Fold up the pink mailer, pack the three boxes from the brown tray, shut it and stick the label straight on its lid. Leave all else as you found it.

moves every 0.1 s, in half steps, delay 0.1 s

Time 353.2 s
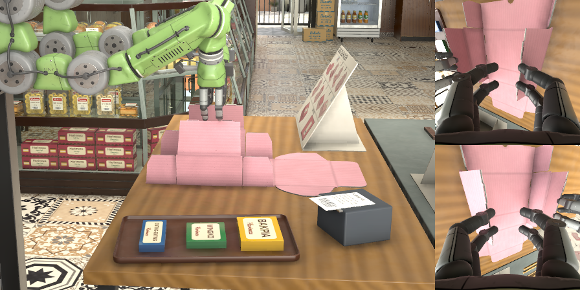C515 R498592678502593536507464593039t518473647i518528647m482528647r482474646e427561658 L501593722497593462507538592011t518516643i518489641m482489641r482511641e431559753

R540510469463498509500t500504499i500494499m500494499r500506499e529484512 L540506525534500498500e543490479
R548520470463498511500t500511497i500484496m500484496r500519495 L542512523534500498500e540486477
R558528472465498513500t500501500i500498500m500498500r500502500 L544514521534500496500t500505501i500491502m500491502r500509502e538482477
R567540477473500512500t500498501i500502501m500502501r500497501e579460516 L547528515530500496500e544496477
R569554487487500509500i500507502m500507502 L555544508522500496500
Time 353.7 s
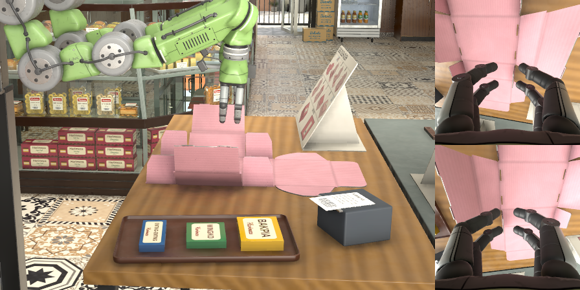C515 R511598669491599505507496600022t518480645i518518645m482518645r482482645e444552663 L512596729499600491507509599036t518526646i518474647m482475647r482525647e441556748

R570566495496500506500 L556558502514500497500
R558582498498500504500 L544574497
R538574499500500502500 L526570496
R514542503 L508540497
R500510502
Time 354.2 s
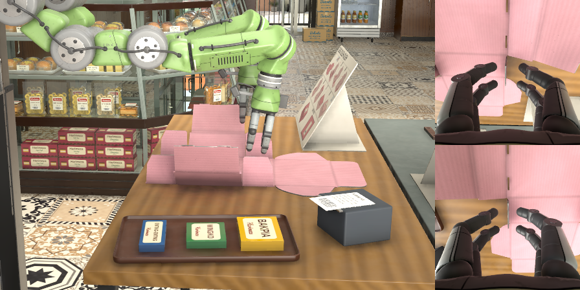C515 R526616668483599501507500600031t518477646i518524646m482524646r482476646e459551663 L524612730499600500507500600037t518526646i518474647m482474647r482526647e449562746

L494498500
hold
hold
hold
R500500500 L500500498
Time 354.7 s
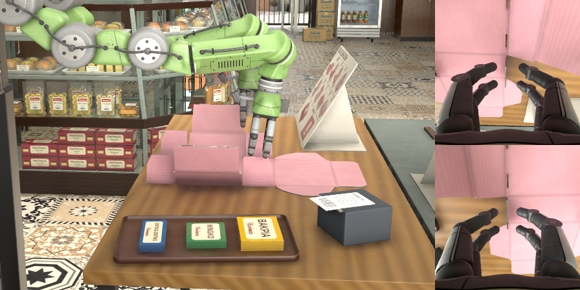C515 R526616668484599501507500600031t518477646i518524646m482524646r482476646e458552663 L524612730500600499507501600037t518526646i518474647m482474647r482526647e449562746

R498500500
hold
hold
L498498500
R496500500t500501500i500499500m500499500r500501500 L498500500
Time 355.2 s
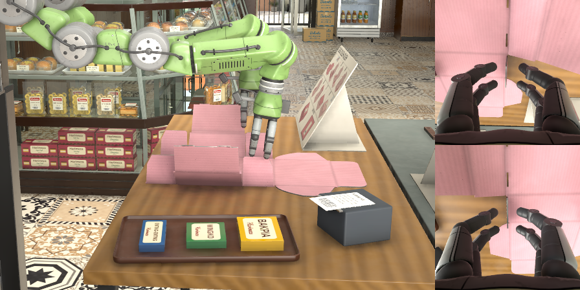C515 R526617668485599501507500600031t518477646i518524646m482524646r482476646e458552663 L524612729500600499507501600037t518526646i518474647m482474647r482526647e449562746

R494516498t500505500i500495500m500495500r500504500 L498518500
R494538498 L496538500
R492552499500502500500t500505500r500504500 L494550500500502500500
R494550498t500505500i500495500m500495500r500504500 L496550498
R494534498t500505500r500504500 L496534498
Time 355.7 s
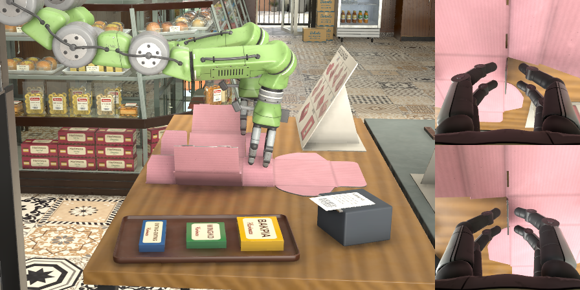C515 R526625668484599501508500600021t518482646i518519646m482519646r482480646e458557663 L524621729500600499508501600037t518526646i518474647m482474647r482526647e448567746

Rt500505500i500495500m500495500r500504500 L496512500
Rt500505500i500495500m500495500r500504500 L496500500
Rt500505500i500495500m500495500r500504500
Rt500505500i500495500m500495500r500504500
R496498500t500505500i500495500m500495500r500504500
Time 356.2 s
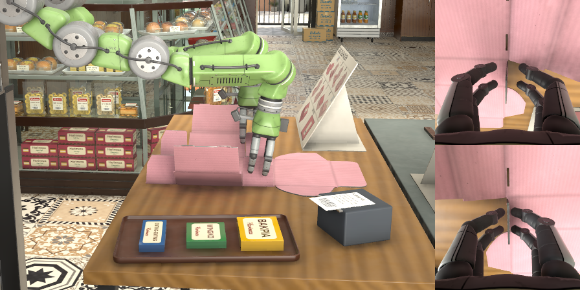C515 R526628668485599501508500600006t518490646i518512647m482512647r482486646e458557663 L524624729500600499508501600037t518526646i518474647m482474647r482526647e448568746

Rt500505500i500495500m500495500r500505500
R494496500t500499500i500495500m500495500 L496496500
R492496501t500499500i500500499m500500499r500505500
Ri500501499m500501499r500505500
Rt500505498i500493497m500494497r500505498
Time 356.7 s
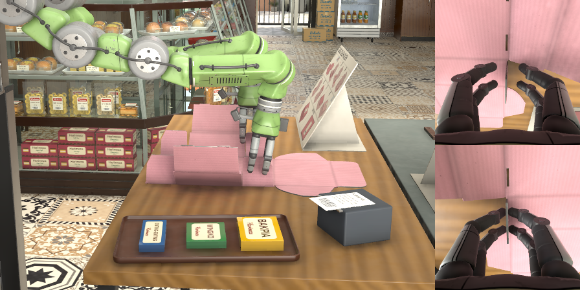C515 R525628668485599501508500600002t518491647i518509647m482509647r482491647e458558663 L523624729500600499508501600037t518526646i518474647m482474647r482526647e448568746

Rt500519490i500473486m500473486r500524486
Rt500530480i500458470m500458470r500538470 Lm500507500r500493500
Rt500534475i500454462m500454462r500544462 Lm500516497r500483497
Lm500520493r500480493
Rm500456463 Lm500519492r500481492
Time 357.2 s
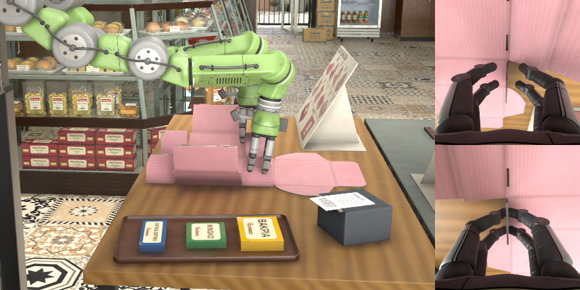C515 R525628668484599501508500600000t518494646i518506645m482506645r482494645e458558663 L523624729500600499508501600037t518526646i518474647m482483646r482517646e448568746

Lm500518491r500482491
Lm500517490r500483490
Lm500517490r500483490
hold
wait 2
R490494501499500486500 L488494501
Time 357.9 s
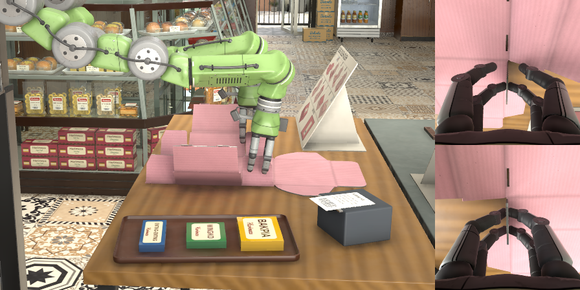C515 R525628668485599501508500600000t518494646i518506645m482506645r482494645e458558663 L523624729500600499508501600037t518526646i518474647m482493641r482506641e448568746

R482490501498500472500 L478490502
R472488502497500464500e416594500 L470490502
R470486502497500458500e408594501 L468490502
R468488502497502454500 L468492502
R466492500496502450500 L468496502
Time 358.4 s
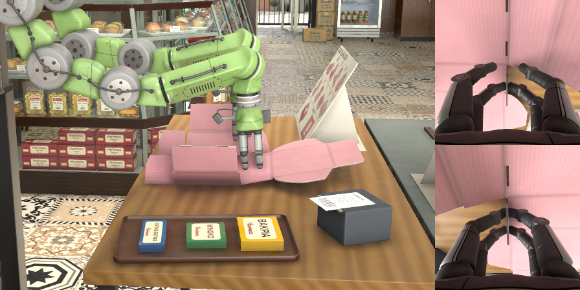C515 R521625668517599499507500600000t518494645i518506645m482506645r482494645e435581663 L517622730501600499508501600037t518526646i518474647m482493641r482506641e442570747

R466496500496502448500 L466500502
R466498502496500446500 L466504502
R466500502496500446500 L466506502
R466504502496502446500 L468508502
R470506502496502450500 L472510502
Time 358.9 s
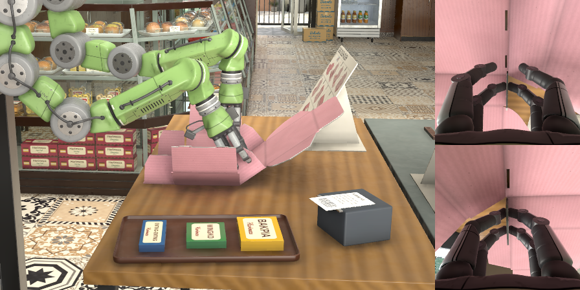C515 R513624668558581496507500600000t518494645i518506645m482506646r482494645e404598662 L509623730500600499508501600037t518526646i518474647m482493640r482506641e434573748

R480502501498502466500 L482506501
hold
R500500500502500494500
Rt500532477m500455462r500542464 L500500500500500502500
hold
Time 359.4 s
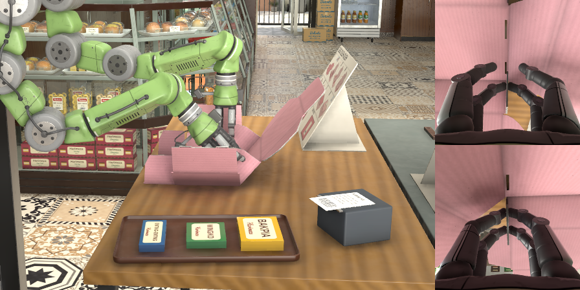C515 R511625669569572495507500600000t518494645i518506645m482506646r482494645e395602661 L507624731500600499508501600037t518526646i518474647m482493640r482506641e432574748

hold
Rt500526484i500464475m500463474r500535476
Rt500509496i500486494m500486494r500513494
R498500500t500499500i500500501m500500501r500499500
Rt500499500i500501500m500501500
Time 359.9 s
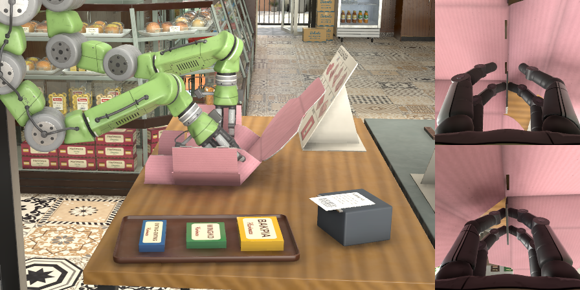C515 R511624669569572495507500600000t518493646i518507646m482507647r482493647e395602661 L507624731500600499508501600037t518526646i518474647m482493640r482506640e432574748

Rt500499500i500502500m500501499r500499499
Rt500499499i500502499m500501498r500499499
Rt500495500i500506500m500505499r500495500
Rt500487500i500513500m500513500r500488500
Ri500511501r500489501
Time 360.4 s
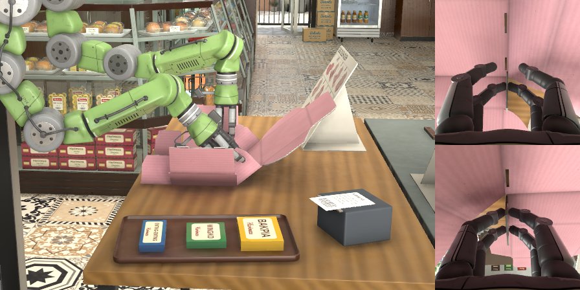C515 R511625669570572495508500600011t518486646i518513646m482513646r482487646e395602661 L507623730500600499508501600037t518526646i518474647m482493640r482506640e433574748

Rt500493501m500508501
hold
Rr500498500
Ri500501500
hold
R492498501500500502500 L494504500
R466496504501500510500 L484508501
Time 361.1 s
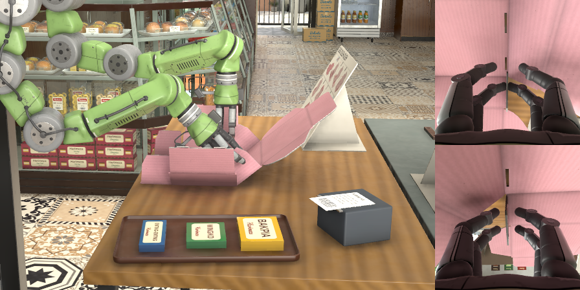C515 R511625669570572495508500600026t518479647i518521647m482521647r482479646e394602661 L507623730500600499508501600037t518526646i518474647m482493640r482506640e432574748

R438494506501500518500 L474514502
R422494508501500520500 L470520502
R420498506501500518500 L472524504
R422502506 L476528504
R422504508500500502500 L478530502
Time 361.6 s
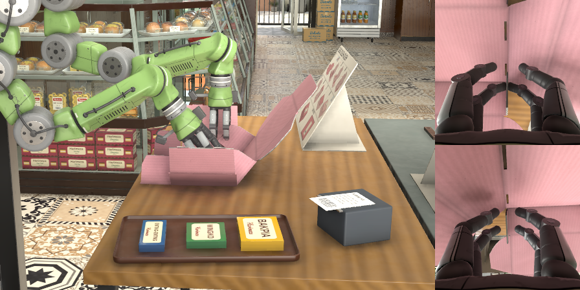C515 R494624670559580496508500600026t518479647i518521647m482521647r482479646e384601660 L502626731501600499508501600037t518526646i518474647m482493640r482506640e427577749

R420510508500500494500 L480534501
R420512506499500488500 L482536503
R420512506499500486500 L486536503
R422512508499500486500 L490534501
R422512508499500484500 L494524500
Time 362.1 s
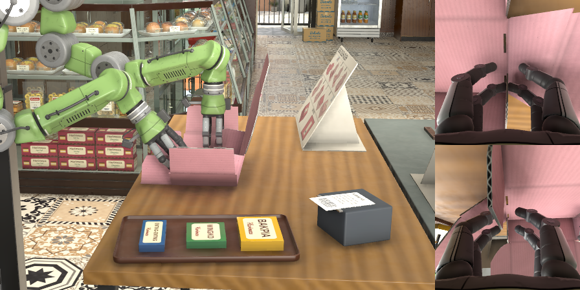C515 R473626672566575495508500600026t518479647i518521647m482521647r482479646e359599652 L498632731501600499508501600036t518526646i518474647m482493639r482506639e423580750

R428512505499500484500
R454508503499500490500
R484502501
L500508502
hold
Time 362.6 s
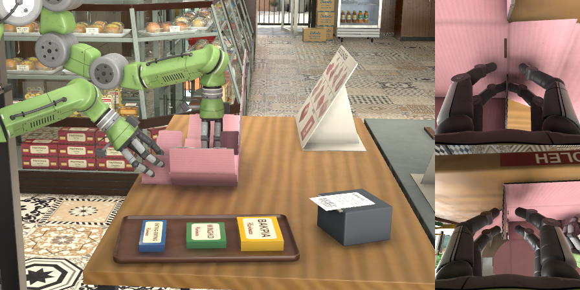C515 R461628672572569494508500600026t518479647i518521647m482521647r482479646e348595642 L497633731500600499508501600036t518526646i518474647m482493639r482506639e423581750

hold
hold
R502502502
R504502502
hold
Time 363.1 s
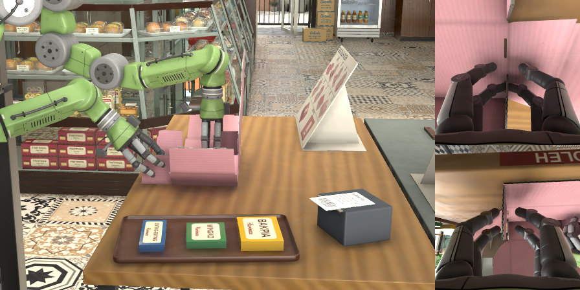C515 R462628672572569494508500600026t518479647i518521647m482521647r482479646e348595643 L497633731500600499508501600036t518526646i518474647m482493639r482506639e423581750

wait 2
Rt500506500i500495500m500495500r500505500
hold
Rt500506500i500495500m500494500
Rt500506500i500495500m500494500r500505500
Rt500506500i500495500m500494500r500505500
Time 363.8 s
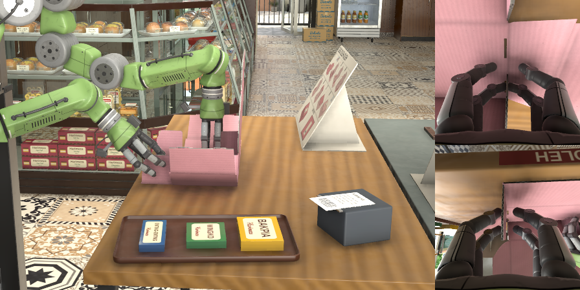C515 R462628672572569494508500600015t518485647i518516647m482516647r482483646e348595643 L497633731500600499508501600036t518526646i518474647m482493639r482506639e423581750

Rt500506500i500495500m500494500r500505500
Rt500506500i500495500m500494500r500505500
Rt500506499i500495500m500494500r500505500
Rt500501499i500495500m500499499r500505500
Ri500495500r500505500
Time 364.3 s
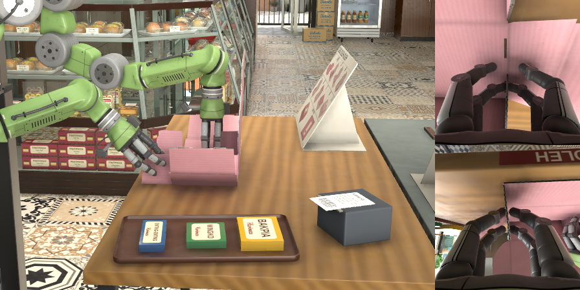C515 R462628672572569494508500600002t518492648i518509647m482510648r482490647e348595643 L497633731500600499508501600036t518526646i518474647m482493639r482506639e423581750

Rt500503499i500498500m500497499r500503500
Rt500516493i500483491m500480491r500517491
Rt500528484i500466476m500462476r500533477
Rt500537473i500455460m500452460r500544461
Rm500454461r500543463
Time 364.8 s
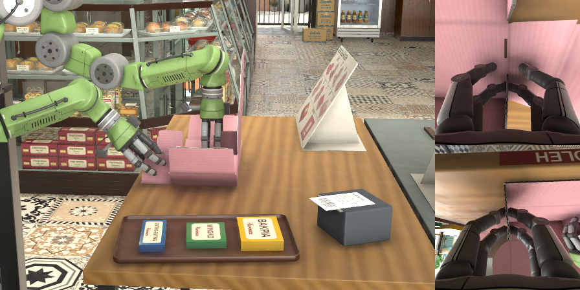C515 R462628672572569494508500600000t518493647i518506646m482507646r482495646e348595643 L497634731500600499508501600036t518526646i518474647m482493639r482506640e423581750

Rt500535475i500456462
Rt500534475m500455462
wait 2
R506494502501500512500
R514490501502500526500
R522486498503500538500
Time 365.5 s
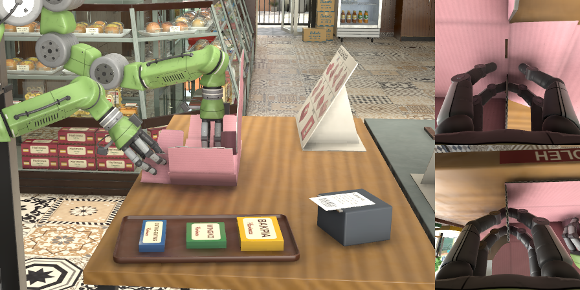C515 R463627672566575495508500600000t518494646i518506646m482507646r482495645e352596647 L497634731500600499508501600036t518526646i518474647m482493639r482506640e423581750

R526486500503500546500
R530486500502500554500
R534488500504500558500
R536490499504500560500
R536492499504500560500
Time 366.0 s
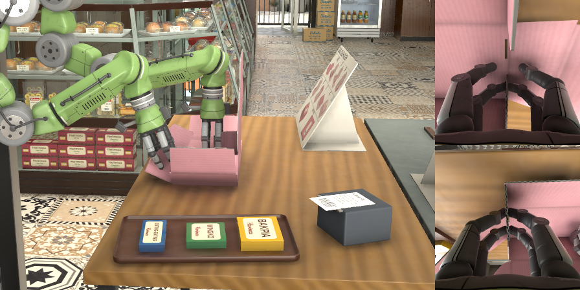C515 R470625672525597497507501600000t518494646i518506646m482507646r482495645e385595660 L497634731500600499508501600036t518526646i518474647m482493639r482506640e423581750

R536496499504502558500
R532500500504502554500
R518500501503500536500
R506498500
hold
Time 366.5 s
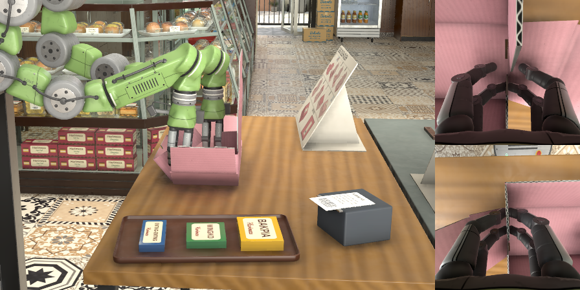C515 R476625672489599500507501600000t518494646i518506646m482507646r482495645e408581663 L498634731500600499508501600036t518526646i518474647m482493639r482506640e423581750

R496500500500502500500
hold
hold
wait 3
R496498500
Ri500456461m500455464r500542464
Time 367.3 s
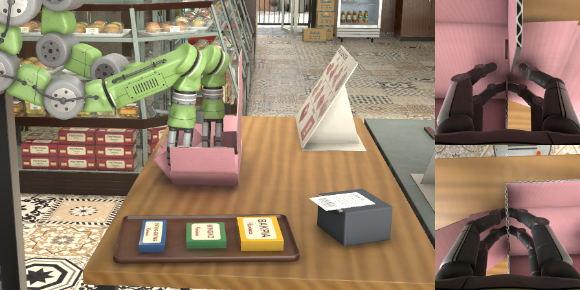C515 R475625672490599500507501600000t518494646i518506646m482507646r482495645e407582663 L497634731500600499508501600036t518526646i518474647m482493639r482506640e423581750

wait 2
Rt500505495i500486491m500486492r500511493
Rt500486497i500509499m500488493
Rt500488496r500512493
Rt500488495i500509499m500489494
Rt500488500i500514501r500512493
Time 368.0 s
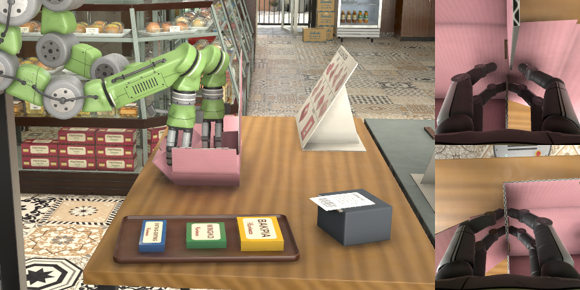C515 R475625672490599500507501600012t518483643i518512644m482507645r482493645e407581663 L497634731500600499508501600036t518526646i518474647m482493640r482506640e423581750

Rt500494503i500512502m500489494
Rt500498505i500509503
hold
hold
hold
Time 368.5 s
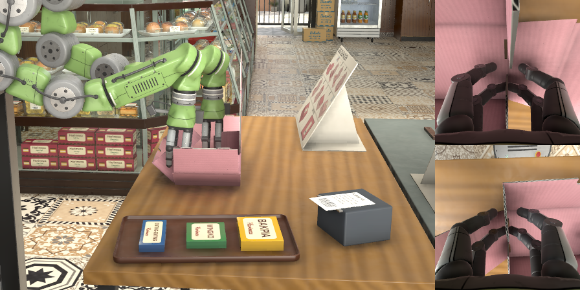C515 R475625672489599500507501600032t518477646i518525647m482507644r482493644e407581663 L497634731500600499508501600036t518526646i518474647m482493640r482506640e423581750

hold
R508504499
R518510499
R522516498e520502501
R524520500e518498501
R522524500e516500501
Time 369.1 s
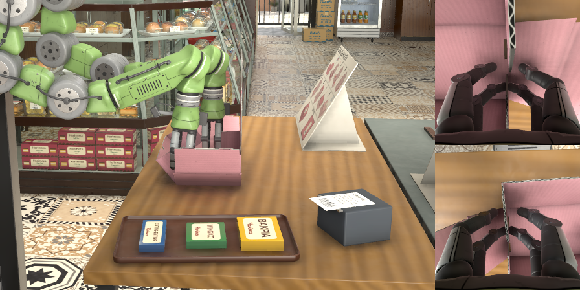C515 R479627671489599500507501600032t518477646i518525647m482507644r482493643e411581663 L497634731500600499508501600036t518526646i518474647m482493640r482506640e423581750

R520528499e514506501
R516530499
R512530499
R506520500
hold
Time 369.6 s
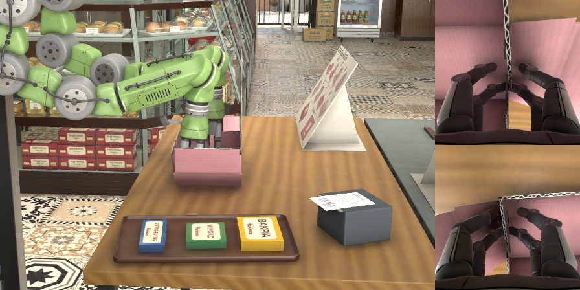C515 R483633671489599500507501600032t518477646i518525647m482507644r482494643e415583663 L497634731500600499508501600036t519526646i518474647m482493640r482506640e423581750

hold
hold
Lt500481500i500510502
R498504500500500500500 Lt500480499i500520494
hold
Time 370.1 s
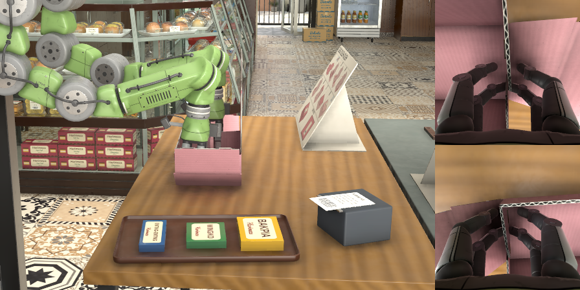C515 R484633671490599500507501600032t518477646i518525647m482507644r482494643e415583663 L497634731500600499508501600015t519512647i518481647m482493640r482506640e423581750

Li500519492
Li500518490
Lt500497499i500517490
Li500517490
Lt500494498i500517489
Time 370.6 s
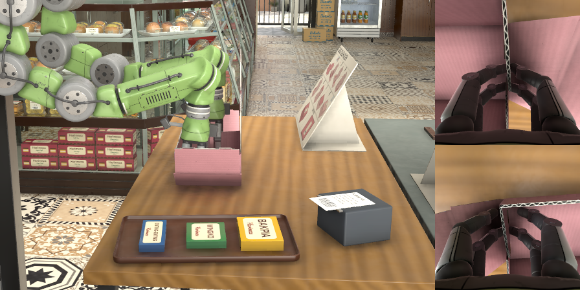C515 R484633671490599500507501600032t518477646i518525647m482507644r482494643e415583663 L497634731500600499508501600000t519510647i518495641m482493640r482506640e423581750

hold
hold
R496502500500500500500m500494498r500506498 L498506500
R496500500m500499500r500501500 L498510500
R496500500t500499500i500501500m500501500r500499500 L498512500
R496492500500500498500t500498500i500502500m500501500r500498500 L498514500
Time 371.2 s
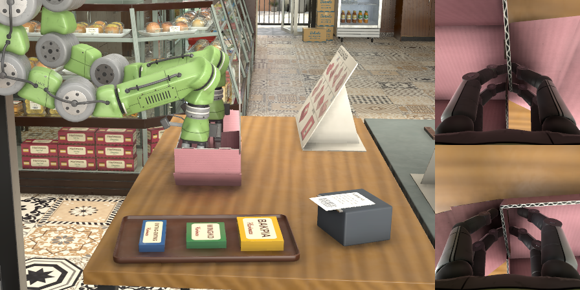C515 R483633671490599500507501600032t518477646i518525647m482509645r482493643e414583663 L497634731500600499508501600000t519510647i518496640m482493639r482506640e423581750

R496454496500498494500t500497500i500503500m500502500r500498500
R497414492501496488500t500496500i500504500m500502500r500498500
R503394486501496488500t500491501i500508500m500514501r500485502
R509396479503496490500t500492500m500520501r500480502
R524404466506496494500t500495500i500503499m500518501r500481502 L498514502
